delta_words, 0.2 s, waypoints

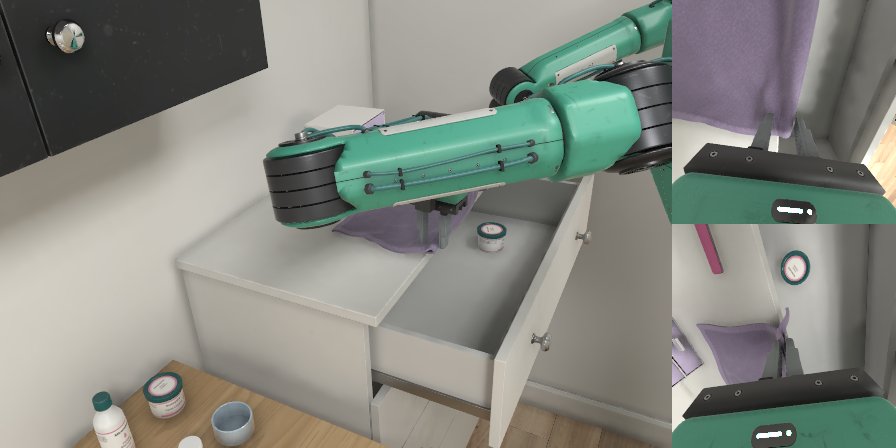R 272 531 1149, -24 96 15, 78 28 -55, 7. L 142 553 946, -1 100 0, 81 1 -59, 31. Camera 1530, -4 47 88, 100 8 0

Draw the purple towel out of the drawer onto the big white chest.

R right 0 tipaway 0 close 1 L up 1 away 1 tipaway 0 open 16
